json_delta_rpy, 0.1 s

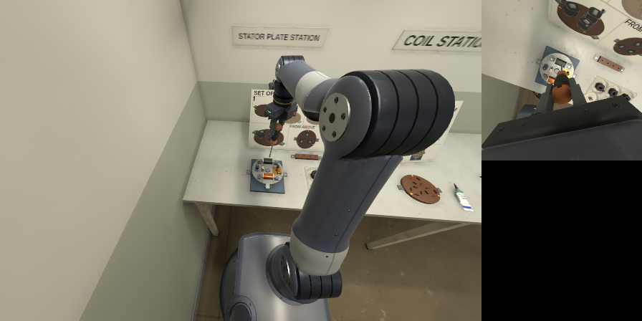R 510 69 1099, -1 0 -100, 66 -75 -1, 31. Base. Head 6 53. Camera 15 161 1531, 60 6 -80, 10 -100 0

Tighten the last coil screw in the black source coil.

{"arm": {"position": {"x": 0.0, "y": 3.7, "z": -0.3}, "rotation": {"roll": 0.3, "pitch": 0.0, "yaw": 11.6}, "grip": 0.00}}
